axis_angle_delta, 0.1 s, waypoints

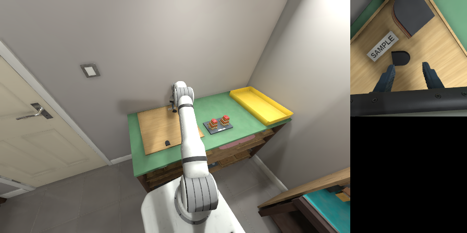R 746 -243 860, 0 0 -100, -66 -75 0, 52. Base. Head -25 45. Camera -2 116 1578, 64 -30 -71, -42 -91 0

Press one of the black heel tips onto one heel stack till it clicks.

position: 1.5 1.0 -0.8; rotation: 0.12 0.12 -0.99 1.2
base: 0.1 0.0 0.0
head: -0.8 0.1
